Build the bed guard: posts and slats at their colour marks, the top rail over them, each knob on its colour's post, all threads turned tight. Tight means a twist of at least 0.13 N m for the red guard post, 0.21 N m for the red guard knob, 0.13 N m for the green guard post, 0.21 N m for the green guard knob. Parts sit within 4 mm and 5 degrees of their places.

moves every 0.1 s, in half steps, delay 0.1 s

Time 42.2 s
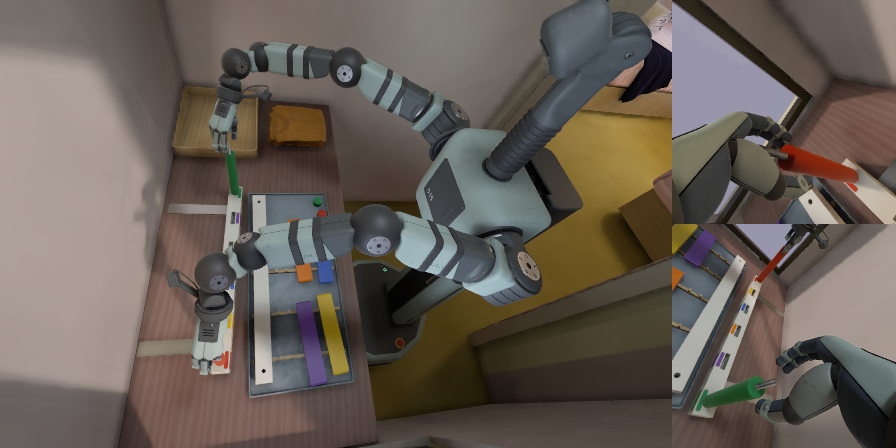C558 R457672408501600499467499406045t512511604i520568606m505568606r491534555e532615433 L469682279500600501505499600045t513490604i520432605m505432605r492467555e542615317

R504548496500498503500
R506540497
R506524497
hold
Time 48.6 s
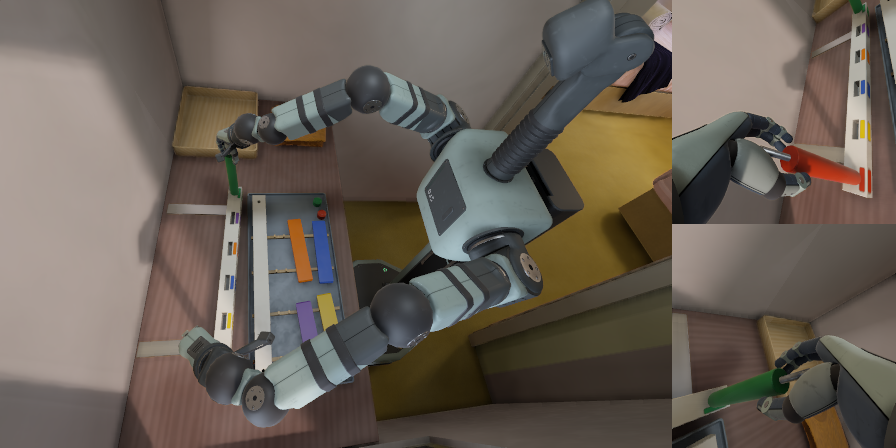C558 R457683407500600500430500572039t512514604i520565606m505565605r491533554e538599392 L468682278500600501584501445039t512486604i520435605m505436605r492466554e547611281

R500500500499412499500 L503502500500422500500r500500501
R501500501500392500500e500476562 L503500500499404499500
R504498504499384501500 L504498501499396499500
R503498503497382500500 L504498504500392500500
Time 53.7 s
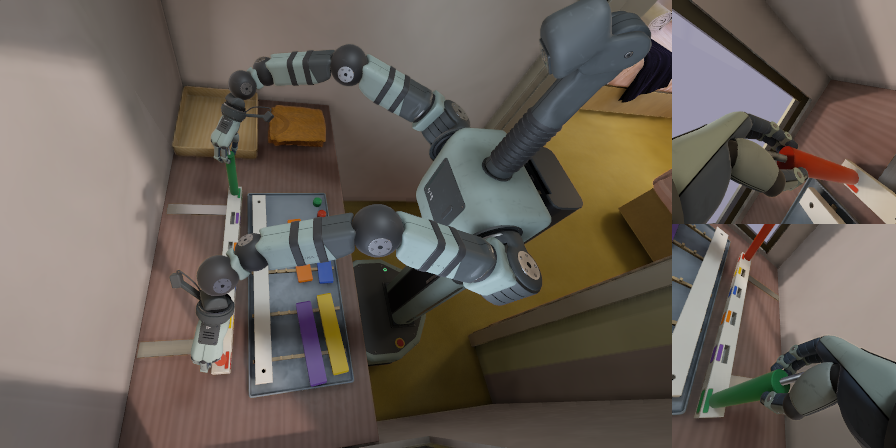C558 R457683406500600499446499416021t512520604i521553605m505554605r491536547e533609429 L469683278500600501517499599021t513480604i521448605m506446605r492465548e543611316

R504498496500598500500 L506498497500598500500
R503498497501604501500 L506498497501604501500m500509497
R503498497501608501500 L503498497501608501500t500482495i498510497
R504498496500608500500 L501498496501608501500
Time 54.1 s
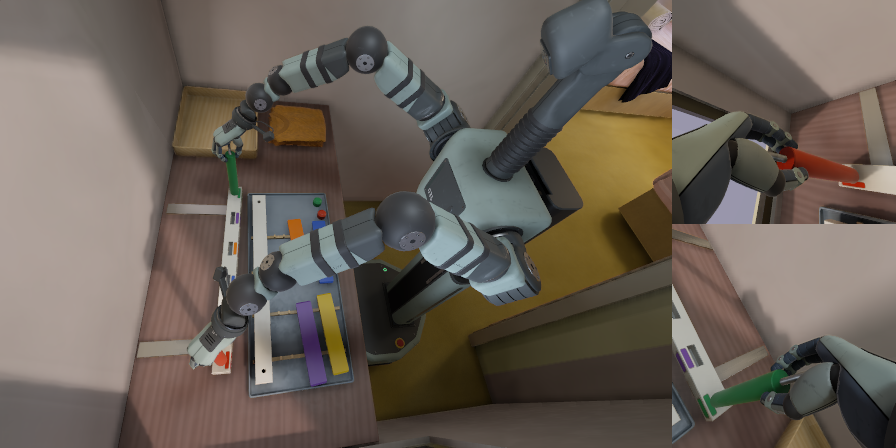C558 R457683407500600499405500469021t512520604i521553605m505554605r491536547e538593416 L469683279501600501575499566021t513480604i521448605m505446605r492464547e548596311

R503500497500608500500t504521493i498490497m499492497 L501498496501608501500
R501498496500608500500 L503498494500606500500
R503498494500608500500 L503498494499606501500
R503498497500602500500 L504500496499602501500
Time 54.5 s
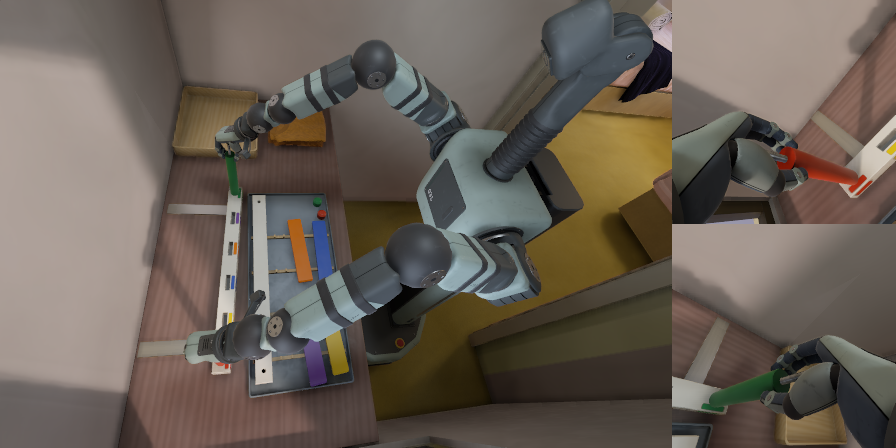C558 R457683407500600499410500543021t513521604i521554605m505554605r491536547e540593400 L469682279500600501600500495021t513480604i520448605m505446605r492464547e549596295

R503498497500594500500 L506500497500594500500
R503498497500582500500 L504500498500584500500e499620412
R503498497500566500500 L504500496499566501500
R504498498500552500500 L504498493499552501500e499622466
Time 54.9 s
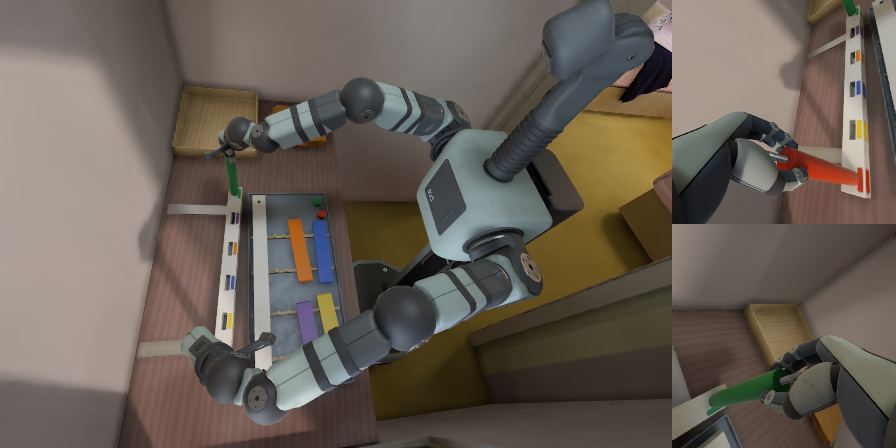C558 R457684407500600500457500590021t513521604i521554606m505555605r491536547e535608390 L469682279500600501575500433021t512481604i520449605m505447605r492464547e548613277

R506498497499532499500 L508498494499532501500
L511498494
R507498501 Lt500483495i498508497m500507496
Lt500481495i498509497m500508496
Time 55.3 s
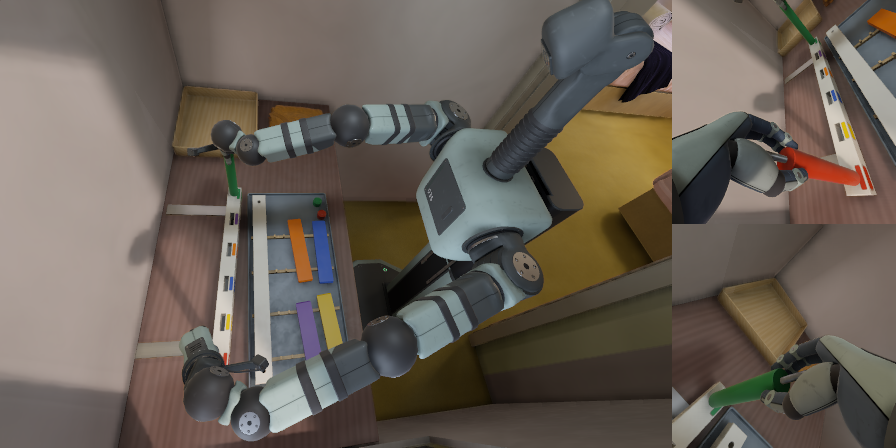C558 R457684407500600500481500598021t513521604i521554606m505555605r491536547e533620387 L468682278499600501556501417021t512481604i520449605m505446605r492464547e548628272

Lm500509496
Lt501482495
R507498504 Li498510496
R507498507
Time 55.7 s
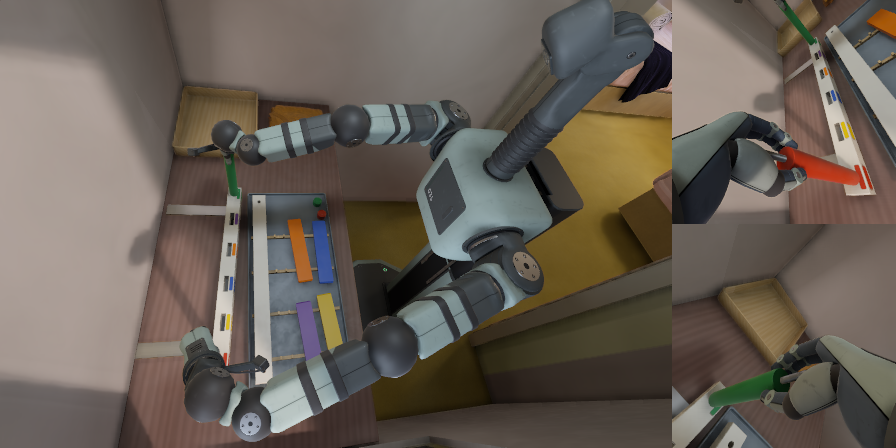C558 R457684407500600500481500598021t513521604i521554606m505555605r491536547e533620387 L468682278499600501556501417021t511480604i520448606m506445605r492464547e548628272

hold
hold
Rt501516495i498490497m500493497 L507498498t501486497i499508498m499508497
R506498505499498501500t500506499i499496499m500497499 L506498497499498499500t500495499i500503499m500503499
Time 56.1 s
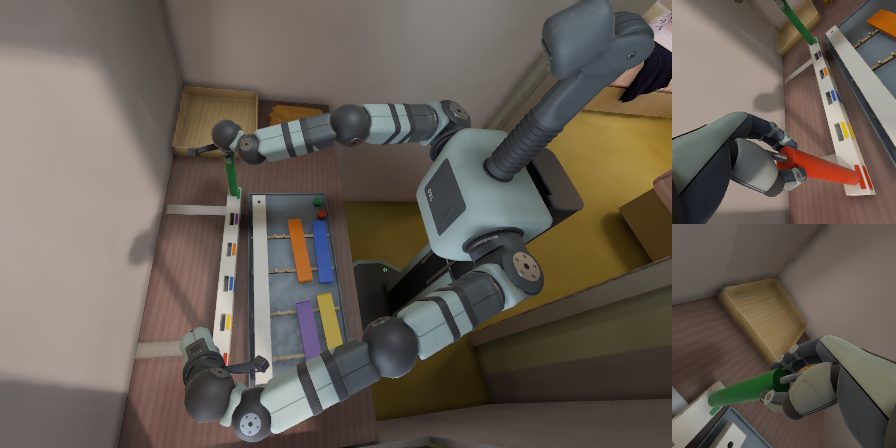C558 R457684407500600500481501598021t514521604i521554606m505554605r491536547e533619387 L468682278499600501556502417021t511480604i520448605m506445605r492464547e548628272

R506498503499496501500t500499500i500501500m500501500 L506498497499496499500t500501500i499500500m501500500
R506498503500496500500 L504498496500496500500i499500500m501500500
R504498501500496500500i500501500m500502500 L504498496500496500500t499501500i499500500m500500499
R504498501500494500500t499500500i500501500 L503500497499492501500t500501500i500500499m499499500
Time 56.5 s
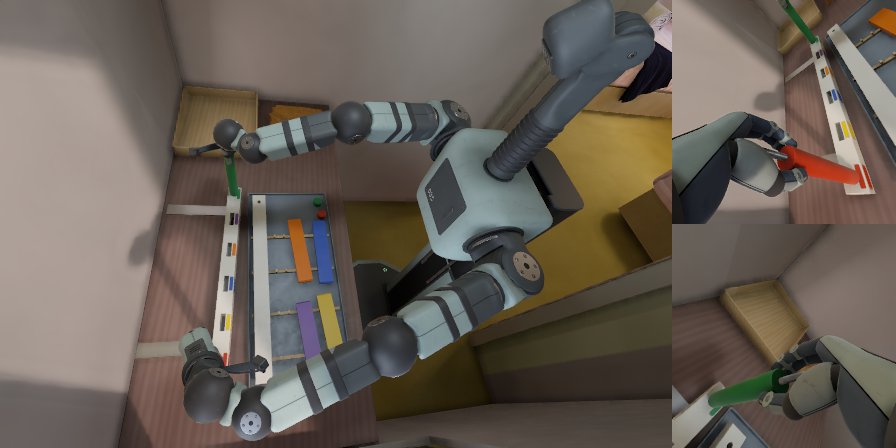C558 R457684407500600499479501598025t514518604i521556606m505555605r491536547e533618388 L468682277499600501557501418024t512481604i520445606m506443606r492464547e548629272

R503498503500478500500t500498500i500503500m500503500 L503500500497478500500t500503500i500499499m499498500e500462500
R504498504500462500500t499495500i500507500m500507500r500499502 L506498503499462499500t500506500i499494499m500494500r500501502
R506498503500444500500t499493500i500508500m500508500r500499504 L509496503501444499500t501505500i499490499m500493500r500501504
R506496503499430501500t499496500i499506500r500499504 L507496504500430500500t501503500r500501504e505392548
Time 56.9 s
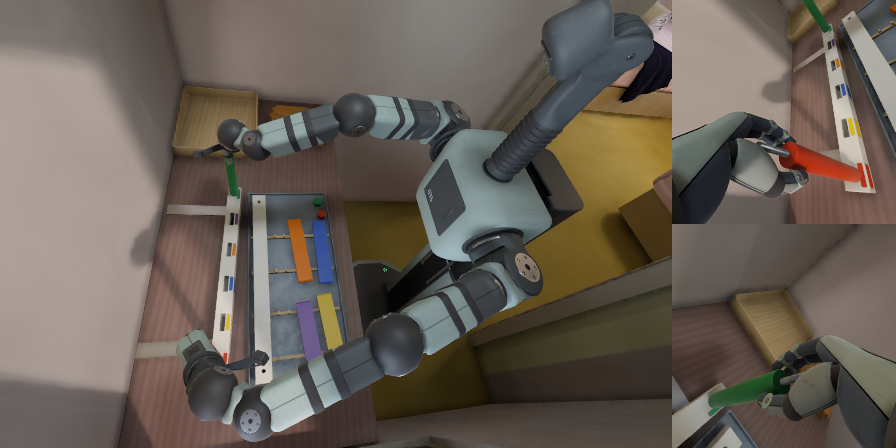C558 R457684407500600500465500594030t514516604i521559606m505559605r491536547e534611389 L467683277500600501569501427030t512484604i520442605m505441605r492464547e549620273

R504498501499420501500t499500500r500499505 L506498503500420500500t501500500i500497500r500501505e506408558
R503498503499410501500m501501500r500499504 L506500503499410499500r500501504
R501500501500402500500r500499504 L504502501499400499500r500501504
R501500501500396500500 L501500501500396500500
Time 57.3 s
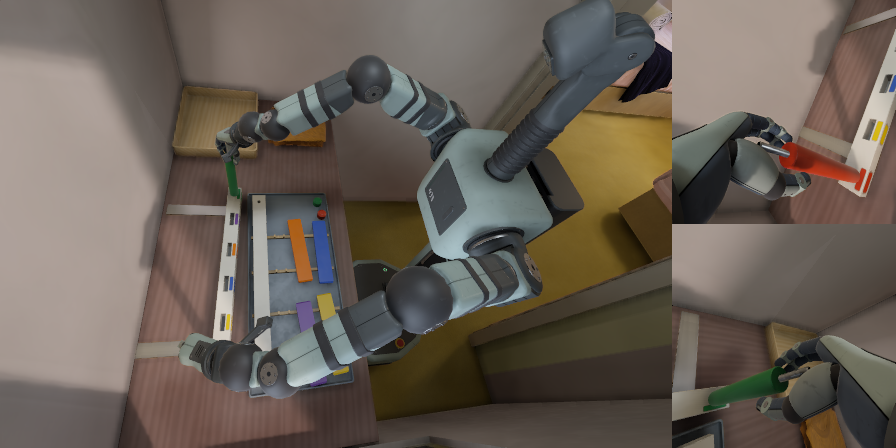C558 R457683406500600499420500560039t513513604i520565606m505564605r491534553e538595398 L468682277500600501597500475038t512486604i520435605m505436605r492466553e550599285

R501500501499394501500 L503500503500396500500
R501498501499394501500 L503500503500396500500
R501498501500394500500 L502500504499396499500
R500500500500394500500 L500502503500394500500
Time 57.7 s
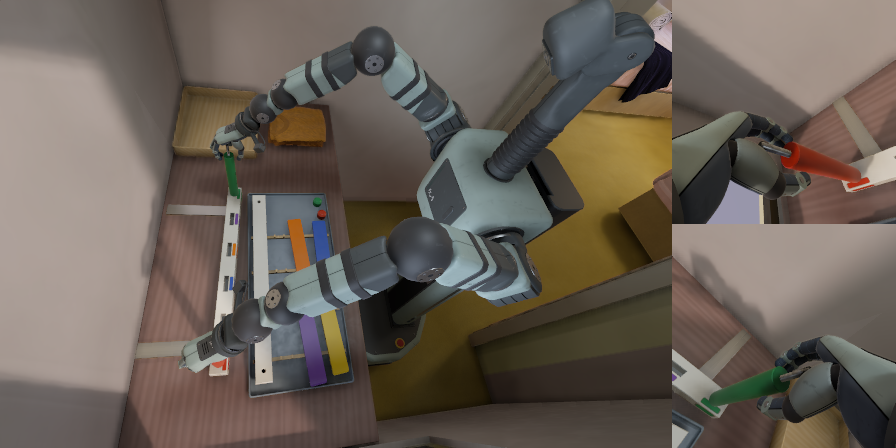C558 R457683406499600499401499489038t512514604i520565606m506564605r491533555e539591414 L468682277500600501587500548038t512486604i520435605m505436605r492466555e549594301

R501500499500396500500 L500502500500396500500
R503500497500400500500 L503502500501400499500
R504500496500404500500 L504502498503404500500e466628534
R506500500500418500500e478626545 L506500500501420501500
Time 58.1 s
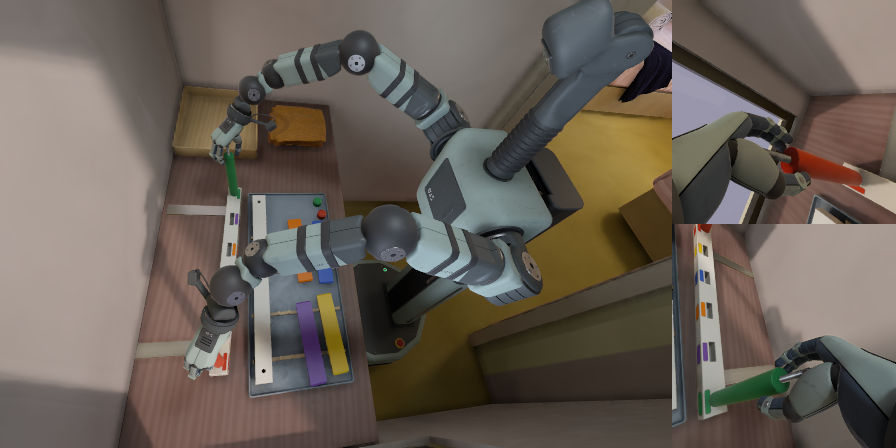C558 R457682406499600499434498425038t512514604i520565606m506564605r491534555e534603427 L468682276500600501531499595038t512486604i520435605m505436605r492466555e543608312

R506498503501436501500 L504498504500436500500e485626475
R509494503500460500500 L509500503500460500500
L514500497499484499500
R508496497500496500500 L511496497
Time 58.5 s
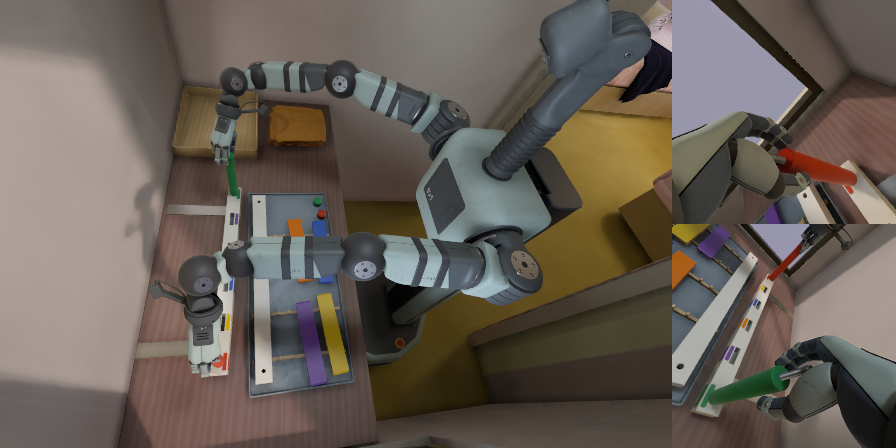C558 R456683407499600499476499403038t512514604i520565606m506564605r491534555e531625433 L467683277500600501484499599038t512486604i520435605m505436605r492466555e540631311

hold
hold
hold
hold
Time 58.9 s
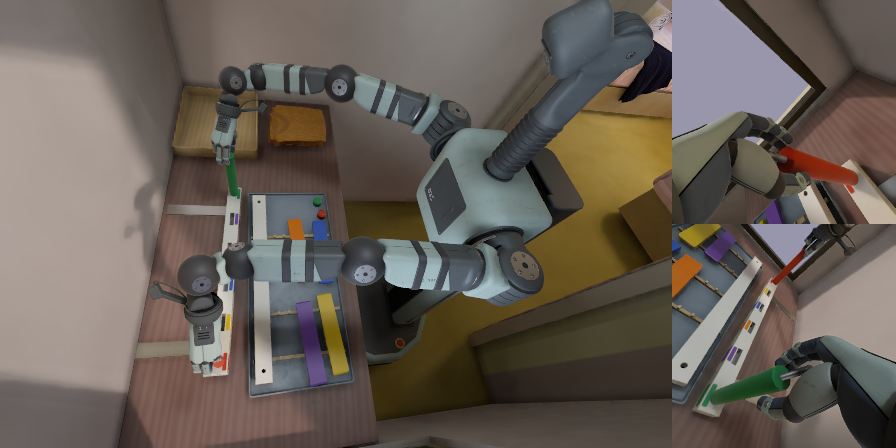C558 R457682407499600499477498403038t512514604i520565606m506564605r491534555e531626433 L468683277500600501483499598038t512486604i520435605m505436605r492466555e540631310

hold
R508496491
hold
hold
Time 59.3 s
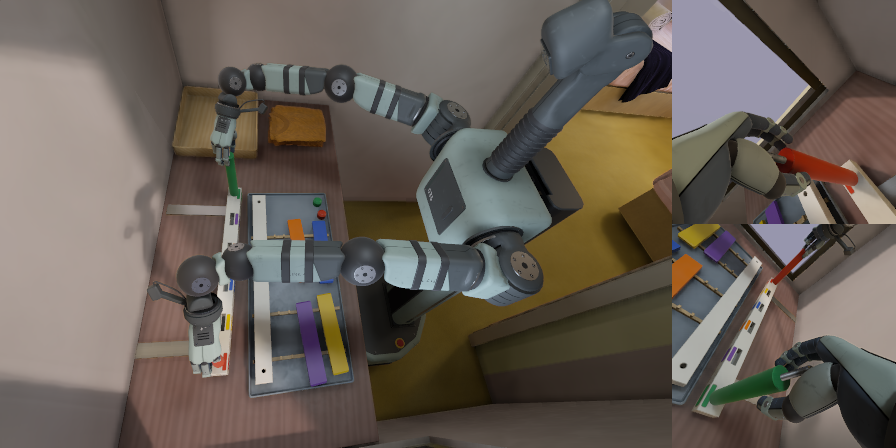C558 R457683407499600499477498403038t512514604i520565606m506564605r491534555e531626433 L467683277500600501483499598038t512486604i520435605m505436605r492466555e540631310

hold
Rt500502500i500497500m500498500 Lt500499500i500502500m500502500
Rt500505500i500494500m500495500 Lt500496500i500504500m500505500
Ri500494500 Li500504500m500505500
Rt500504500i500494500m500495500 L511498500t500496500i500504500m500505500
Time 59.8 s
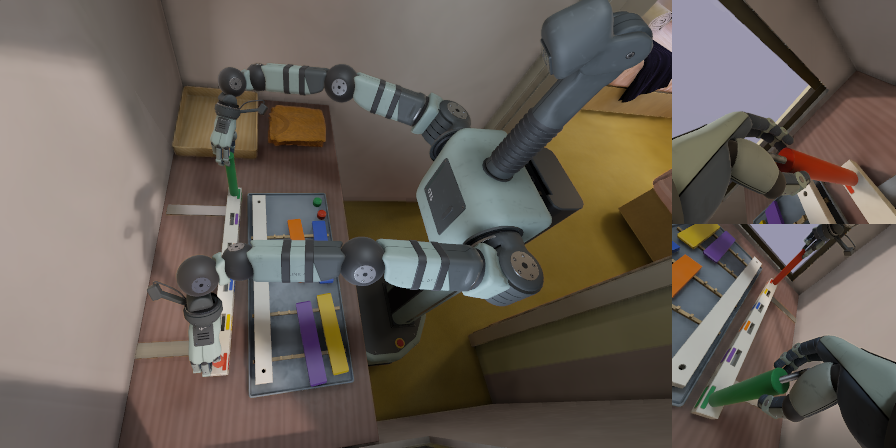C558 R457683406499600499477498403032t513517604i520561606m506561605r491534555e531626432 L467683277500600501483499598033t513484604i520438605m505439605r492466555e540631310

Rt500504500i500494500m500495500 Lt500497500i500504500m500505500
R506498497t500504500i500493499m500495500 Lt500501500i500504500m500505500
Rt500504500i500498499m500495500 Li500504500m500505500
Rt500501500i500497499m500499500 Li500504500m500501500
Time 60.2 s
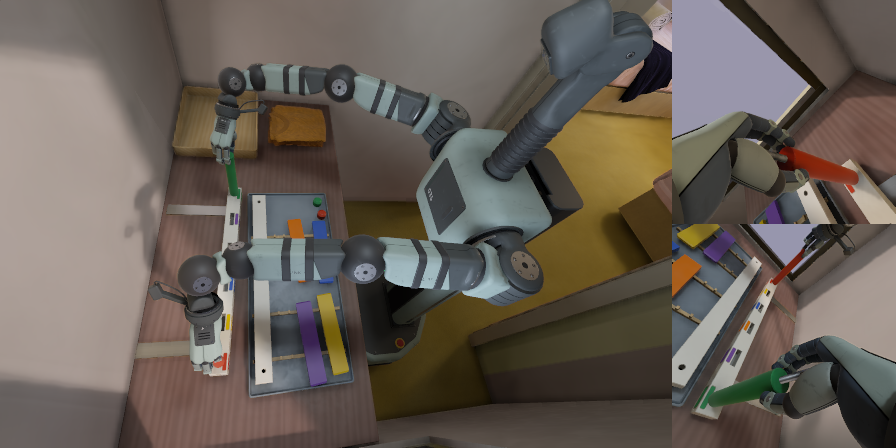C558 R456683406499600499477498403024t513520605i520556606m506556605r491534555e530626432 L468683277500600501483499599027t513483604i520443605m505444606r492466555e540631311

Rt501510498i499494499m499497499r500500499 Li500504500
Rt501517495i499490498m499494497r500500497 Li500504500
Rt501518495m499493497 Li500504500
Rt501518495i498489497m500492497 Lt500499500i499500500m500501499
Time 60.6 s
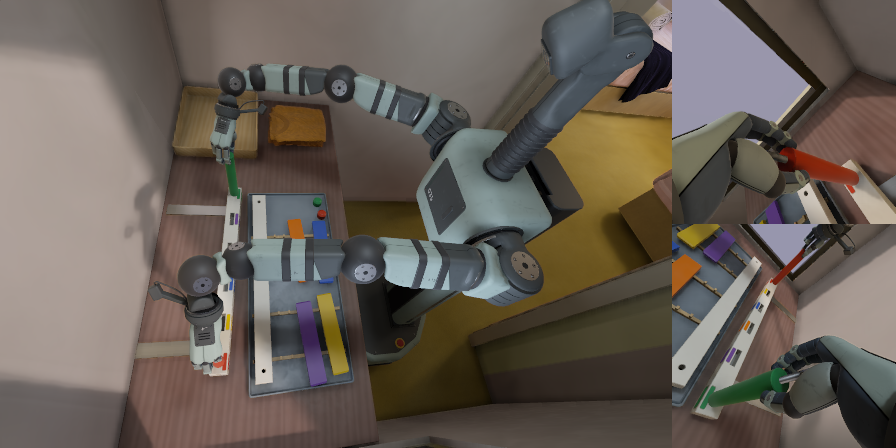C558 R456683406499600499477499403022t513521604i521555606m505555605r491534553e530626432 L468683277500600501483499598026t513484604i520447605m505444606r492466555e540631311

Rr500500498 Lt501492499i499503499m500505498r500500499
Rt501514496i498490497m500494498r500500498 Lt501488498i499505498m500506498r500500497
Rr500500498 Lt501490498
Rr500500498 Lt500489498m499506498
Rt501515496m500495498r500501498 Lt501487497i499506498m499507497r500500498
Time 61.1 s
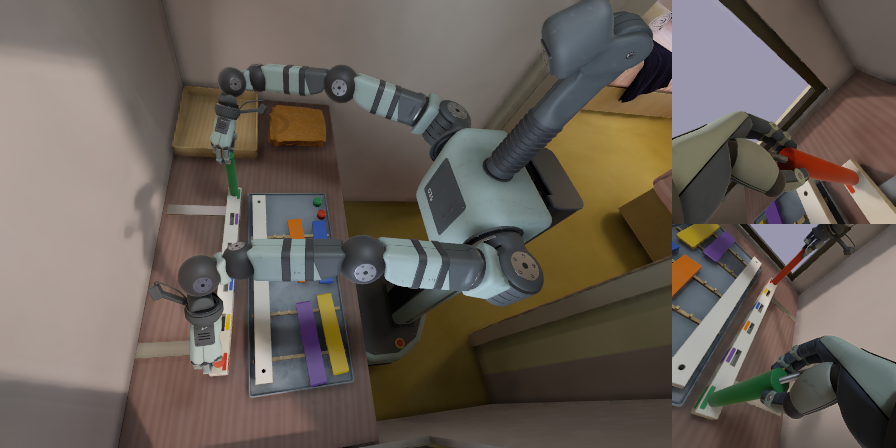C558 R456683406499600499477498403021t512521604i520555606m505554605r491534551e530626432 L468683277500600501483499598022t513481604i520447605m506446605r492466553e540631311

L509498503r500500498
Lt501486497i499507498m500508497r500500498
Rr500501498 Lt501486497i499508498r500500498
R508498497500506500500 L508498500500504500500t501484496i499509497m500509497r500500498
R507498495500524500500 L508498500501522501500t501482495i499510497m500510496r500499498
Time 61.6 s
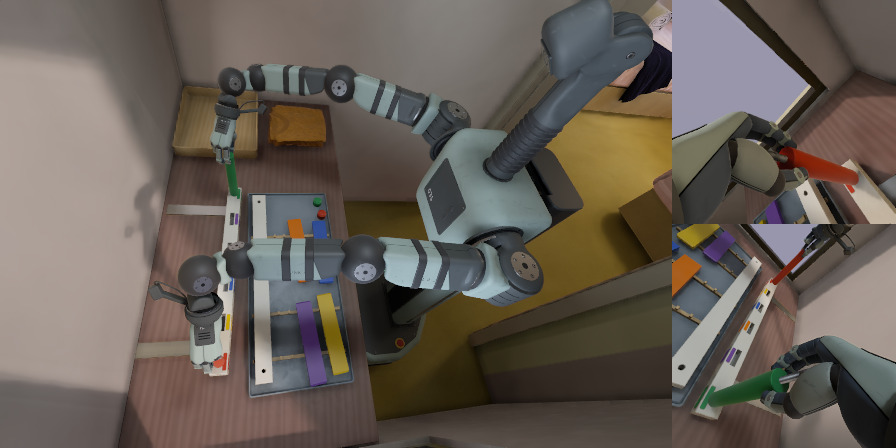C558 R456683406499600499477499403021t512521604i520555606m505554605r491535548e530626432 L468683277500600501483499598022t513480604i520447605m505446605r492466550e540631311

R505498494500544500500 L507498498501544501500t501481495m500511496r500499498
R507498495500562500500 L510500498500562500500e513406504
R507498495500574500500t503517496r500501500 L508500497499574499500r500499499e517406472
R506498497500586500500e520412443 L508500497499584499500e524406451
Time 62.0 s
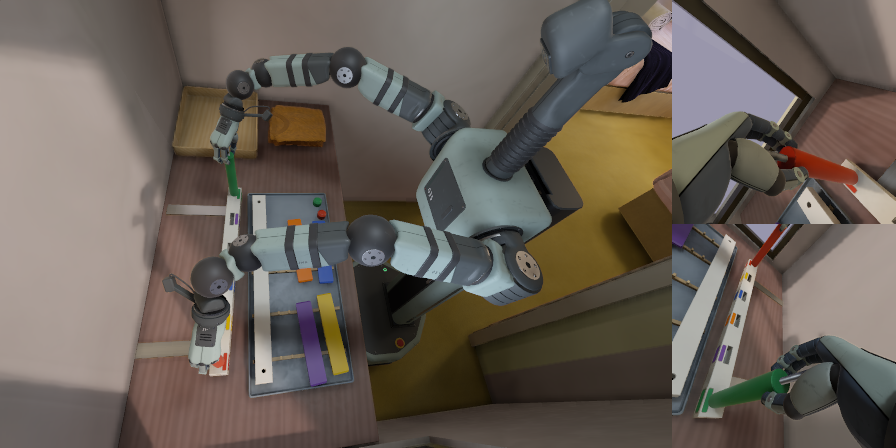C558 R457683406500600498451499413021t511520604i520554605m505554605r491535547e533611430 L468683277499600502510498599021t513480604i520448605m506446605r492465548e541616314

R504498496501596501500 L507500498500596500500
R503498497501602501500t505519495i498490497m500494498 L506500500500604500500
R503500497500606500500t505521494i498489497m500493498 L506500500501606501500
R503500497500608500500t505522493m500492497 L504502498501608501500
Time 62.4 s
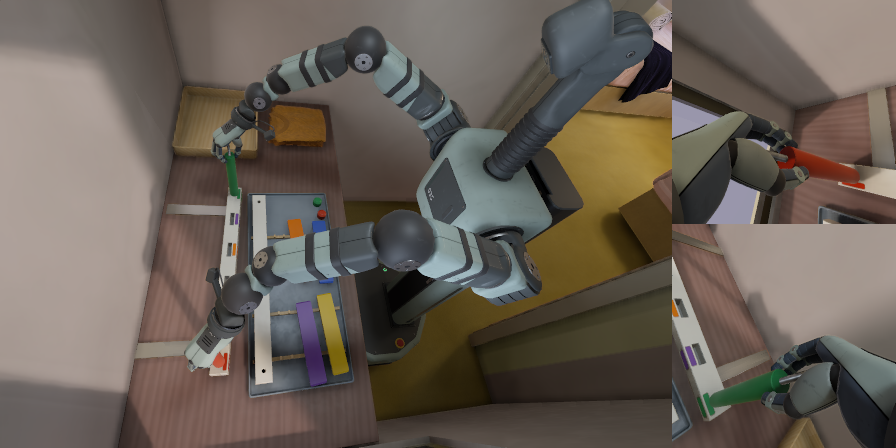C558 R457683406499600499408499461021t511521604i520554605m505554605r491536547e538593417 L468682278500600500570500572021t514480604i521448605m506446605r492465547e547597303

R501500496500608500500i498488496 L504502498501608499500
R501500496500608500500t503521493 L503500497500608500500
R501500496500608500500 L503500497501606501500
R503500497500606500500 L503500497501606501500
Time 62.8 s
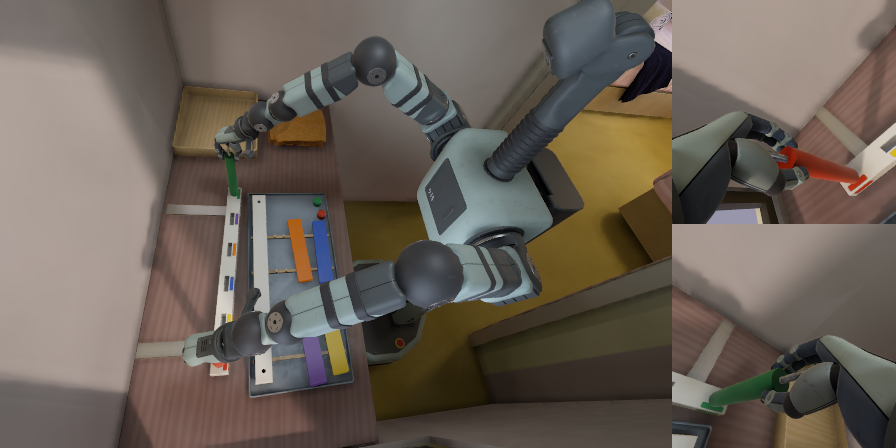C558 R457683406499600499407500536021t512521604i520555606m505554605r491536547e539592402 L468682278500600500600500503021t514480604i520448605m506446605r492465547e552594288

R503500497500602500500 L504500498500602500500
R504500498500594500500 L504500498500596500500
R504500498499580499500 L504500498500580500500e487636458
R504500498497560500500 L507500493499560501500
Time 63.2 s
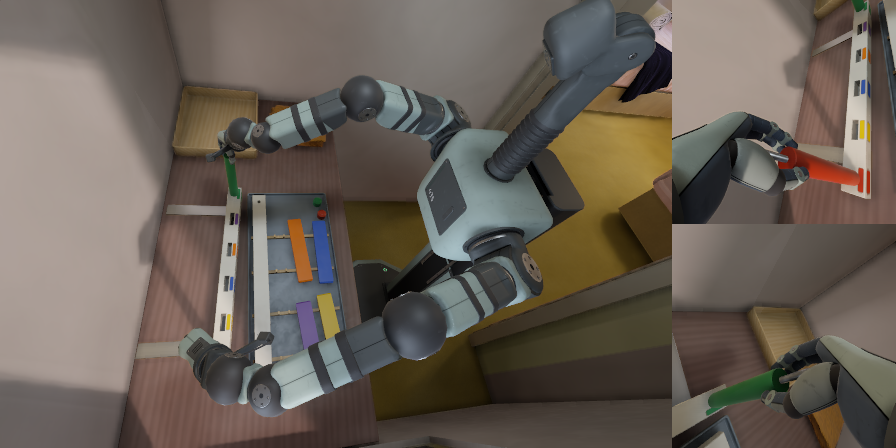C558 R457683406499600500455500589021t512522604i520555606m505555605r491536547e535607390 L468682278500600501577501436021t514481604i520449605m506447605r492465547e550611275

R504500498499530501500 L510498493499530501500
R506500500500508500500 Lt499480494m499509496r500499499
R507498501t504519494m500492497 L510500498500502500500
Rt504514496i498490497m500495498
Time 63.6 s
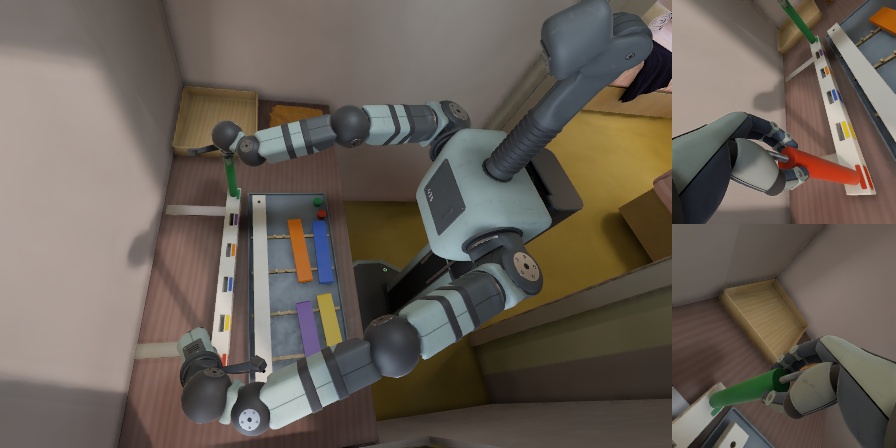C558 R457684406499600500481500598021t512522604i520555606m505555605r491536547e533620387 L467682277499600501557501418021t514481604i520448605m506446605r492464547e549626272

hold
Rt503515496i498489497m500494498
Rt502510498i499493498m500496499 Lt500488497i499506498m500507497
R504498501500498500500t500502500i500498500m500499500 L507498495499498499500t500497500i500502500m500502500
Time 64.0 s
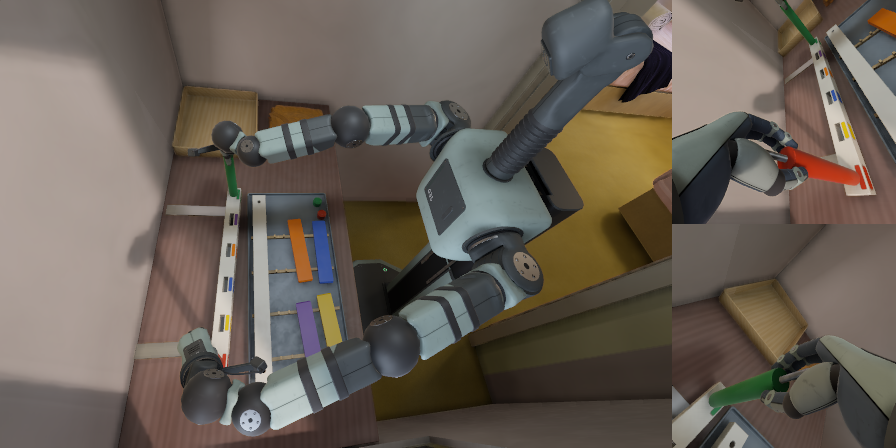C558 R457684406499600500481500598021t513521604i520555606m505555605r491536547e533621387 L468682277499600501556502417021t513480604i520448605m505446605r492464546e548627272

R504500501500496500500t500499500i500501500m500501500 L507498495499496499500t500501500i500499500m500499500
L506500497
R504500501499496499500i500501500m500501500 L506500497499496501500t500501499i499500499m500500499
R503500500499496499500t500499500i500501500m500501500 L503500497499496501500t500501500i499500500m500500499
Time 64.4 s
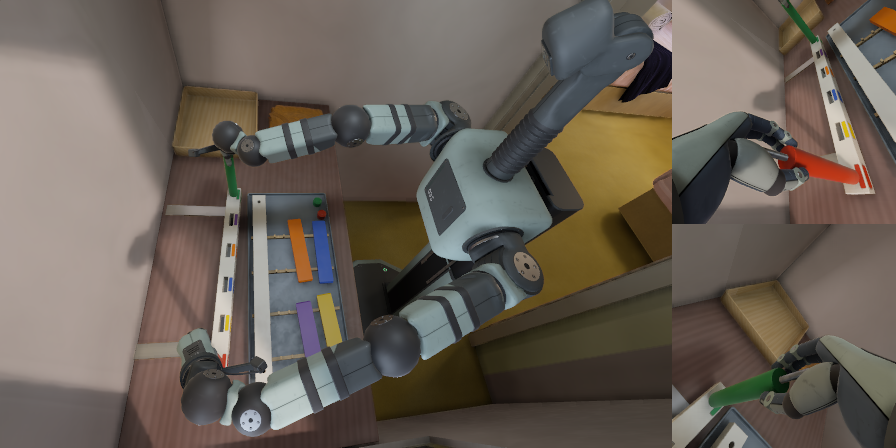C558 R457684406499600500479500598025t513520605i521557606m505556605r491536547e533620387 L467682277500600501557501418025t513481604i521445606m505443606r492464546e548627272

R503500503500490500500t500496500i500503500m500504500 L503498497500488500500t500504500i499498500m500497500
R503500503500472500500t500493500i499509499m500508500r500499503 L504500501500470500500t500507500i499492499m500492499r500501503
R504498504500452500500t500495500i499507499m500508500r500499504 L507498504500446500500t500505500i499490499m500492500r500502505
R506496505499430501500m500504500r500499504 L509494505501420499500t500502500m500495500r500502506
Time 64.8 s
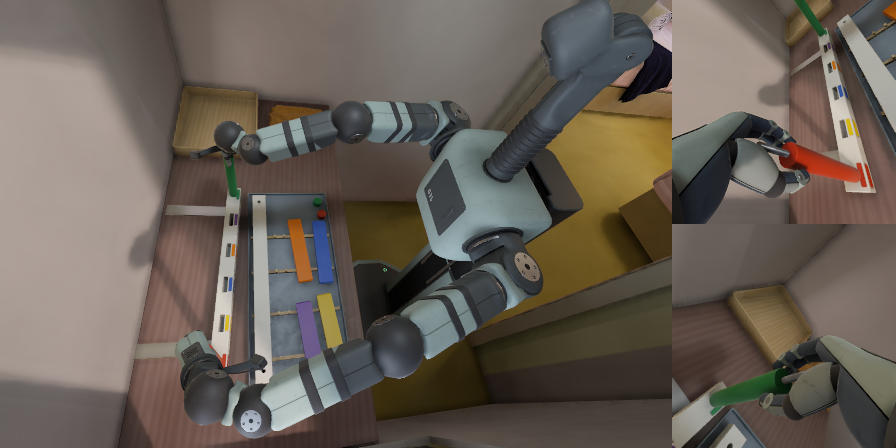C558 R456684406500600499469501595032t512517605i520561606m505561605r491536548e534616388 L467683276499600501566501425031t513484604i520441606m505440605r492464547e549621272

R506496505499416501500i500501500r500499504 L507494504500402500500i500498500r500501505
R504498504499404501500i500499500r500499504e514428567 L506496503499390499500t500499500r500501504e502420581
R503500500500398500500i500499500 L503500500499386499500
R500500500499396501500r500499502 L500502500500382500500
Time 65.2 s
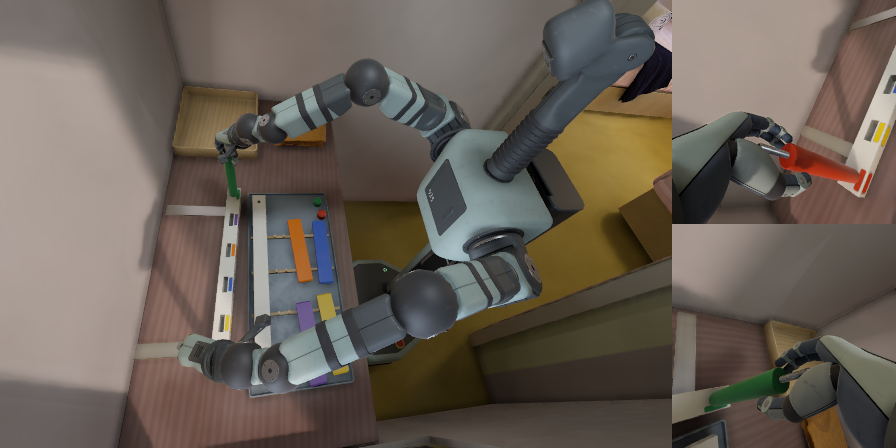C558 R457683406500600499422500563039t512514604i520565605m505565605r491534553e537597399 L467682277500600501598500481039t513487604i520435605m505435605r492466554e551598284

R500500500499396501500t500501500 L500502503500382500500
R501500501500394500500r500500501 L503502503499380499500
R501498501500394500500 L503502503499380499500
R503498503500402500500 L503502503500388500500
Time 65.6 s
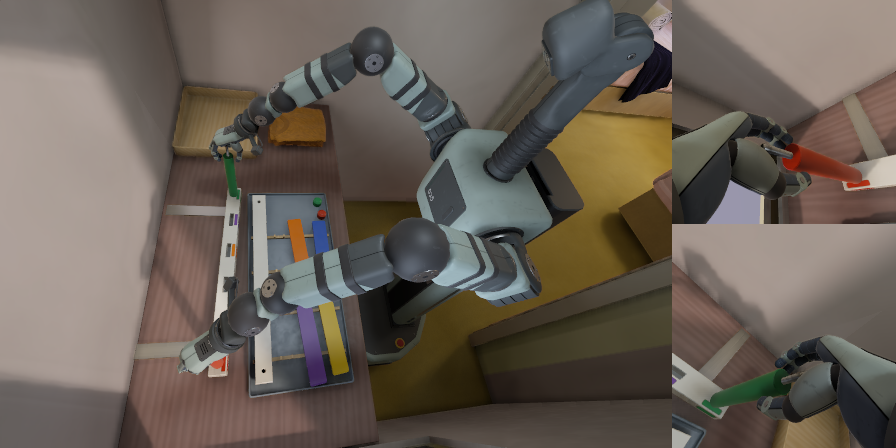C558 R457683405499600499400499492038t512514605i520564605m505565605r491534555e539591414 L467682276500600501579500562038t513486604i520435605m505435605r492467555e548596301

R501500501500408500500 L503504503503394500500e460616558
R503500497500408500500 L504504501503406500500e466632542
R504500496500404500500 L502502504501424501500e476634511
R506498497500408500500e471626544 L504502504500446500500
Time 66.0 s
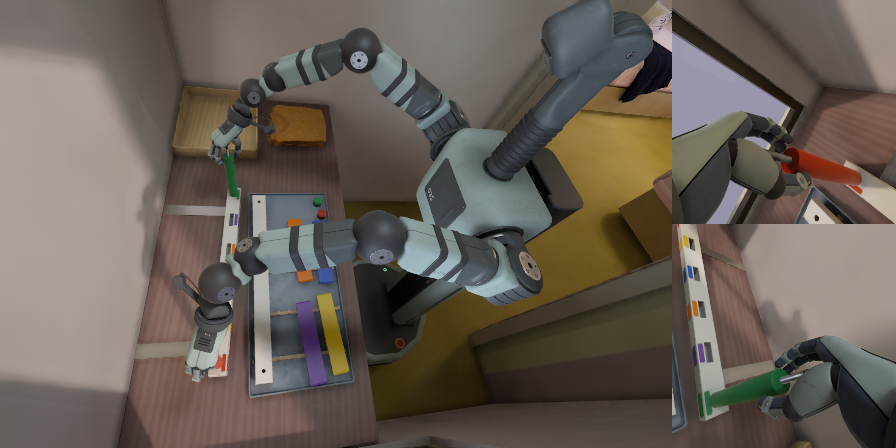C558 R456683405500600499428499431038t512514605i520564605m505565605r491534556e535601427 L467682276500600501513499599039t513486604i520435605m505435605r492467555e541616313

R506498500501424501500
R507496504499450501500 L511500500
R510496504500476500500 L510496498500500500500
hold
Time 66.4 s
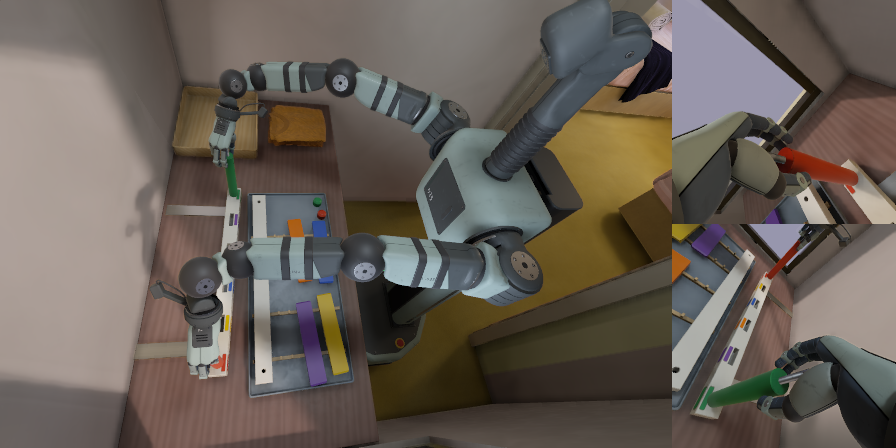C558 R456683406499600499474498403038t512514605i520564605m505565605r491534556e531624432 L467683276500600501489499599038t513486604i520435605m505435605r492467555e540630311

R507496495
hold
hold
Rt500503500i500497500m500497500 Lt500497500i500503500m500503500
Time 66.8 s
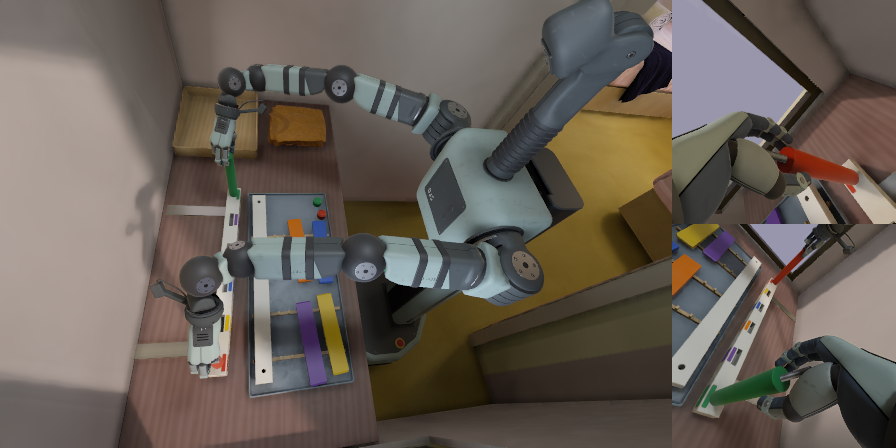C558 R456683406500600499477499403038t512514605i520564605m505565605r491534556e530626432 L467683276500600501489499599038t513486604i520435605m505435605r492467555e540630311

Rt500505500i500495500m500495500 L510498498t500496500i500504500m500505500
Rt500505500i500495500m500495500 L511498500t500496500i500504500m500505500
Rt500505500i500495500m500495500 Lt500496500i500504500m500505500
Rt500504500i500495500m500495500 Li500504500m500505500
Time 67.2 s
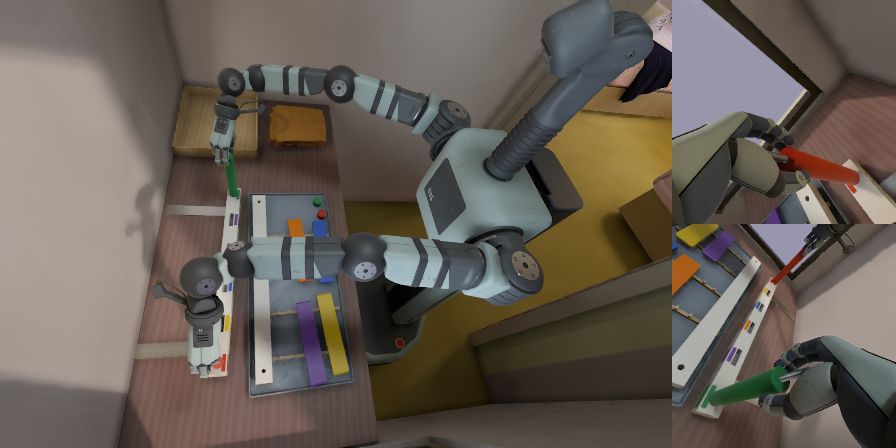C558 R456683406500600499477499403030t513518605i520560605m505561605r491534556e530626432 L467683276500600501489499599031t513483604i520439605m505440605r492467555e540630311

Rt500504500i500497500m500495500 Lt499497500i500504500m500505500
Rt500502500i500501500m500495500 Lt499501500i500504500m500505500
Rt500504499i500497499m500498499 Li500504500m500501500
Rt501511497i499493498m500496498r500500498 Li500504500
